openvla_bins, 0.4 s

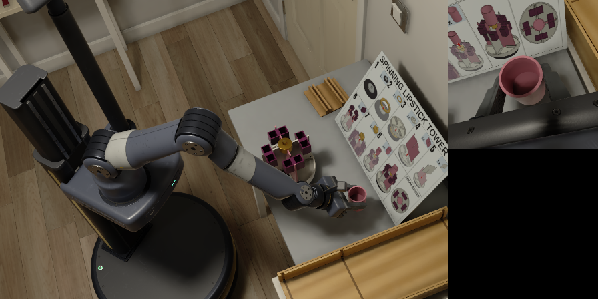R 381 135 1699, 84 6 54, 31 77 -55, 51. Base. Camera 1636, -15 -53 -83

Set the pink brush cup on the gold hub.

88 79 97 125 118 114 95 128 128 128
